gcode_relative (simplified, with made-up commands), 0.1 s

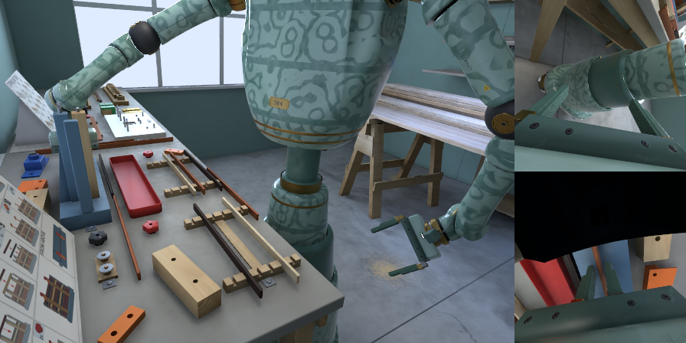R 444 -456 880, 0 0 -100, 94 -35 0, 18. L -7 276 739, 30 -72 -62, -45 -68 58, 110. Base. Camera 768 444 1258, -72 -58 -39, -64 77 4

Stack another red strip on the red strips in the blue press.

T1 G91 G1 X-5.9 Y2.0 Z9.8 A0.0 B0.0 C0.0 S40.1
